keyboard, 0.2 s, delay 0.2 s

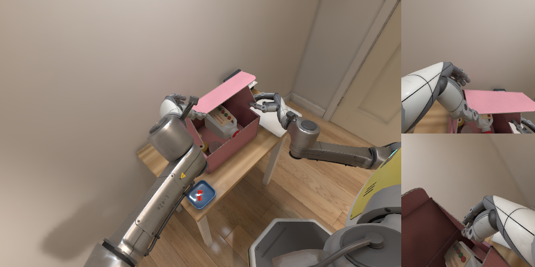R 147 663 622, -89 23 38, 37 -9 92, 2, tips 17 40 134, 26 59 135, 7 57 134, -11 46 60. L -73 510 472, 51 65 56, 75 -1 -66, 75, tips 11 -5 134, 25 -96 135, 6 -96 136, -11 -97 131. Base. Camera 860, -7 81 59, 100 9 0

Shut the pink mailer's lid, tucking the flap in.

R> x2 middle 0 1 1 L> d17 f1 w23 k1 e2
